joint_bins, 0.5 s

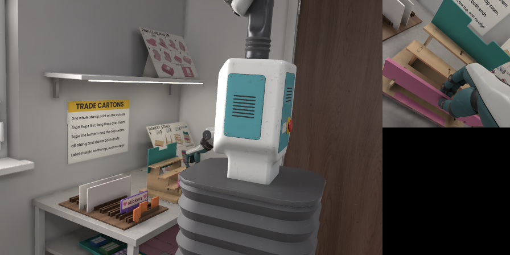R joints -8 64 82 68 -39 -5, 413 -601 124, 5 0 -100, 100 -7 5, 1, tips 14 38 125, 23 54 125, 6 54 126, -10 43 56, -22 42 51. Torso joints 451. Base. Camera -242 906 575, 40 -90 -15, -91 -41 6

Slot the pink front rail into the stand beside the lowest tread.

131 119 128 108 127 138 0 128 128 128 128 128 128 128 128 128 128 128 128 128 128 128 128 128 128 128
